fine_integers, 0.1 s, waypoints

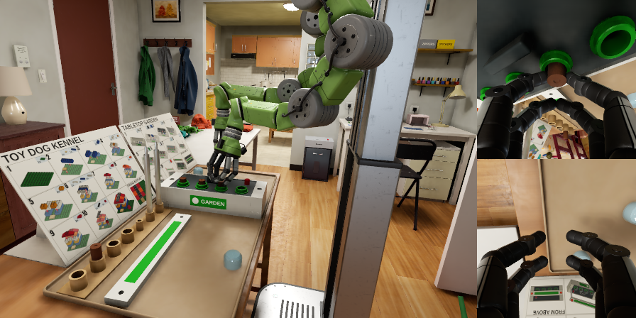R 458 -275 127, 0 0 -100, 0 100 0, 24, tips 18 -20 146, 18 20 147, -18 20 147, -18 -20 146. L 355 92 113, 19 34 -92, -86 51 0, 18, tips 19 17 146, 18 -17 146, -18 -7 143, -18 7 143. Base. Camera 82 923 453, 23 -93 -29, -97 -25 3
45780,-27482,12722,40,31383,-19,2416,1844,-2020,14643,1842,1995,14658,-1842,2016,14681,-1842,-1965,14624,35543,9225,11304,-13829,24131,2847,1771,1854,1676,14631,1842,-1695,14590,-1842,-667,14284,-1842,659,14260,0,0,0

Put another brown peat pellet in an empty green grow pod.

45797,-27485,12709,34,31358,-35,2366,1844,-1943,14650,1842,1946,14686,-1842,1932,14687,-1842,-1934,14632,35543,9222,11364,-13784,24102,2816,1147,1854,1576,14631,1842,-1596,14590,-1842,-567,14284,-1842,461,14184,25,-10,1
